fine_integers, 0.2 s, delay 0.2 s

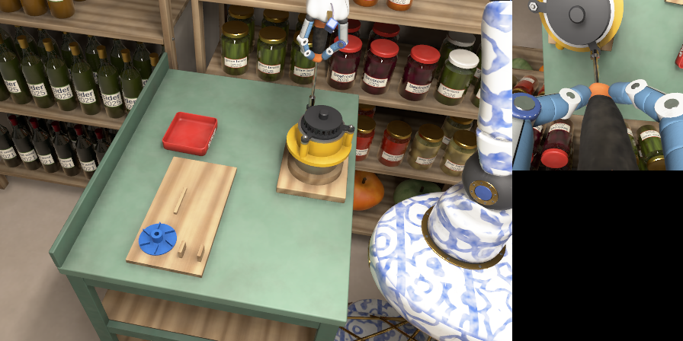R 394 -296 317, 3 -1 -100, 93 -38 3, 18, tips 0 -15 145, 16 10 146, -15 9 146. Base. Camera 386 595 879, 10 -67 -73, -98 -18 3
39409,-29619,31745,25864,17426,337,1849,0,-1477,14516,1643,1001,14638,-1534,889,14648,0,0,0

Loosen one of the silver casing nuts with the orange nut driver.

39530,-29720,31637,14704,27637,322,355,100,-277,13916,-957,-99,13038,1066,-29,13150,7,8,-1
